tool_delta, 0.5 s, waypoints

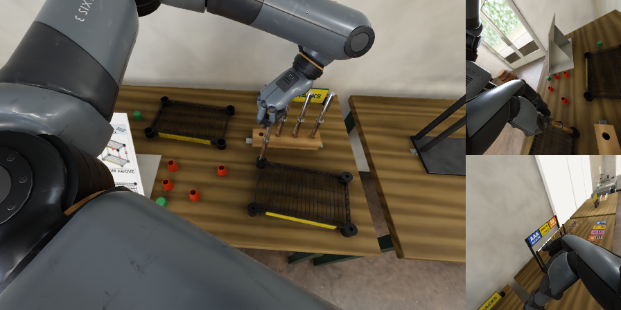R 501 235 135, -26 53 81, 95 0 30, 96, tips 17 -13 122, 29 106 123, 6 107 125, -18 107 121. L 94 406 366, 2 100 2, 86 -3 51, 2, tips 18 -36 123, 24 -49 123, 6 -59 125, -14 -43 56. Base. Camera 645, 0 85 53, 100 0 0

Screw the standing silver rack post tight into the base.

R500499500500500500500 L498500500500501538509t499505500i501492500m500495500r500500501 B500500500
